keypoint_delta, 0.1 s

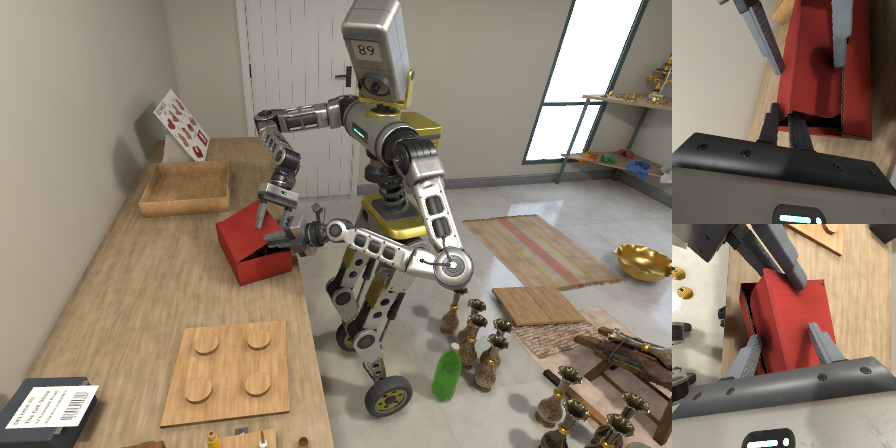R -173 597 936, -21 78 -58, -77 -50 -40, 66. L -161 593 863, -91 34 24, 39 91 15, 14. Base. Camera 706, 2 53 85, 100 -3 0

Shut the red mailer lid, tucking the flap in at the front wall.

R500501500496497498502502501 L500500500501504501498496500
